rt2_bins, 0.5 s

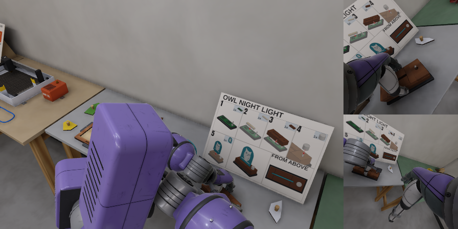R 356 -10 244, 0 0 -100, 100 0 0, 96, tips 15 -12 123, 21 106 124, 4 106 125, -13 107 122. L 503 178 37, -1 -3 -100, -97 -25 2, 49, tips 15 -14 124, 24 -78 125, 7 -79 125, -10 -43 56. Base. Camera 145 -329 892, 26 74 -62, 94 -35 -2

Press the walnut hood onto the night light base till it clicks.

0 128 128 128 128 128 128 0 128 128 128 128 128 128 128 128 128 128 128 128 129 128 130 128 128 128 164 128 128 128 128 128 128 128 128 128 128 128 128 128 128 128
